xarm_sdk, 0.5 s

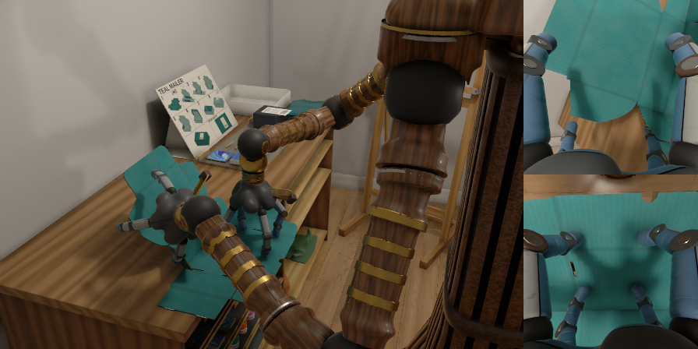R 500 -48 21, 1 0 -100, 70 71 1, 119, tips 0 -70 179, 69 -3 179, 1 68 179, -71 0 179. L 665 131 152, 67 -58 -47, -65 -76 -1, 195, tips 0 110 179, 110 0 179, 0 -110 179, -112 -1 178. Base. Camera 40 1087 803, 32 -84 -43, -94 -35 0
right.set_servo_cartesian([500.2, -47.6, 20.6, 179.5, 0.7, 135.4])
right.set_gripper_position(516)
right.move_thumb(0.0, -69.8, 178.9)
right.move_index(69.1, -3.0, 179.0)
right.move_middle(0.5, 68.3, 178.8)
right.move_ring(-70.7, 0.0, 179.1)
left.set_servo_cartesian([664.7, 130.7, 151.5, -179.0, -62.3, -41.7])
left.set_gripper_position(850)
left.move_thumb(0.0, 109.8, 178.9)
left.move_index(109.8, 0.0, 178.8)
left.move_middle(0.0, -109.7, 178.8)
left.move_ring(-111.6, -0.5, 178.3)
base.move(0.0, 0.0, 0.0)

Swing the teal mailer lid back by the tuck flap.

right.set_servo_cartesian([500.8, -47.0, 12.8, 180.0, -0.1, 135.3])
right.set_gripper_position(534)
right.move_thumb(0.0, -69.5, 179.0)
right.move_index(70.0, 3.7, 179.1)
right.move_middle(-0.3, 73.1, 178.9)
right.move_ring(-67.6, 2.8, 179.2)
left.set_servo_cartesian([652.1, 94.1, 158.3, -180.4, -62.2, -40.3])
left.set_gripper_position(844)
left.move_thumb(0.0, 109.9, 178.8)
left.move_middle(-0.1, -107.4, 179.9)
left.move_ring(-111.1, 5.0, 178.0)
base.move(0.1, 0.1, 0.1)
